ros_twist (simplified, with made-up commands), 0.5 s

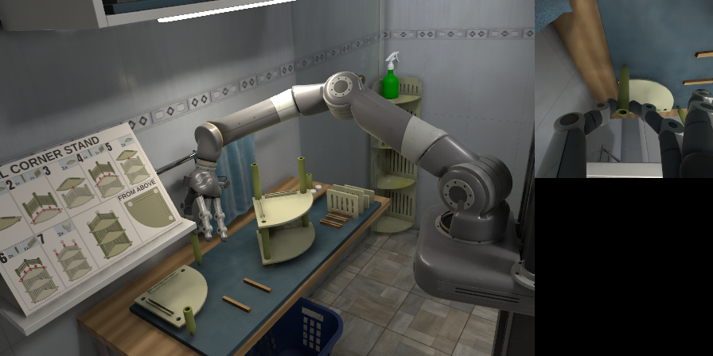R 803 43 157, 17 39 -91, -91 41 0, 16, tips 0 -22 175, 30 114 166, 0 17 177, -30 120 161. Base. Camera 100 949 802, 40 -82 -42, -91 -40 -9

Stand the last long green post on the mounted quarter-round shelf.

twist: {linear: {x: 0.000, y: 0.000, z: 0.057}, angular: {x: 0.00, y: 0.00, z: 0.00}}
gripper: {position: 0.001}
thumb: {thumb_x: 0.000, thumb_y: 0.000, thumb_z: 0.000}
index: {index_x: 0.000, index_y: -0.013, index_z: 0.010}
middle: {middle_x: 0.000, middle_y: 0.000, middle_z: 0.000}
ring: {ring_x: 0.000, ring_y: -0.024, ring_z: 0.016}
cmd_vel: {linear: {x: 0.000, y: 0.000}, angular: {z: 0.000}}
